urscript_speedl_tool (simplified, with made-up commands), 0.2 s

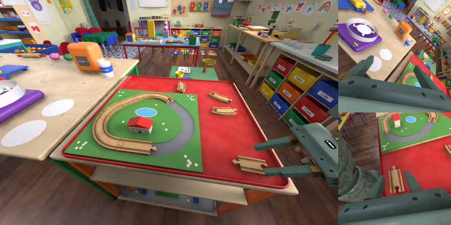R 237 274 127, -77 63 14, 18 0 98, 53. L -440 43 147, -16 50 85, 88 -32 35, 110. Base. Head 7 43. Camera 1068, 0 68 73, 100 0 0

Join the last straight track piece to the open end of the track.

right: speedl(in_tool([-0.039, -0.004, 0.066, -0.01, 0.00, 0.01]), a=5)
right: rq_move(132)
left: speedl(in_tool([0.000, 0.000, 0.000, 0.00, 0.00, 0.00]), a=5)
left: rq_move(0)
set_base([0.000, 0.000, 0.00])
set_head([0.00, 0.00])
